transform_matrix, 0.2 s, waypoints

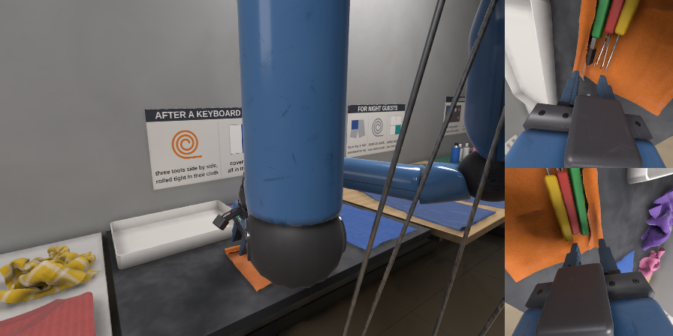R 461 -109 50, 48 0 -88, 88 -1 48, 36. L 462 80 50, 48 0 -88, -88 1 -48, 36. Base. Camera -127 381 388, 84 -50 -20, -51 -86 -4
right matrix: 0.006 0.877 0.481 0.461 1.000 -0.005 -0.004 -0.109 -0.001 0.481 -0.877 0.050; gripper: 0.036
left matrix: -0.005 -0.878 0.478 0.462 -1.000 0.005 -0.001 0.080 -0.002 -0.478 -0.878 0.050; gripper: 0.036
base: 0.000 0.000 0.000

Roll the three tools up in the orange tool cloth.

right matrix: 0.007 0.796 0.605 0.460 1.000 -0.005 -0.004 -0.116 0.000 0.605 -0.796 0.049
left matrix: -0.004 -0.798 0.602 0.463 -1.000 0.005 -0.001 0.088 -0.003 -0.602 -0.798 0.049
